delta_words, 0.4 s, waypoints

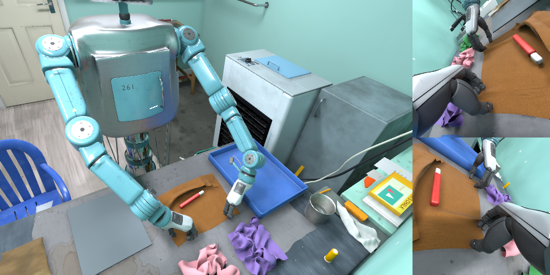R -15 799 419, 2 100 1, 100 -2 0, 34, tips 15 23 124, 21 70 125, 4 72 125. L 170 798 533, -1 100 -1, 47 2 88, 36, tips 15 -21 125, 21 -72 125, 4 -73 125. Base. Camera 814, 6 64 77, 100 -9 0

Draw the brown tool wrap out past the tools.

R right 1 down 1 tipaway 0 close 31t501514497i500490498m500493499 L left 1 down 2 tipaway 0 close 35t502475494i500515497m500509498 B500500500
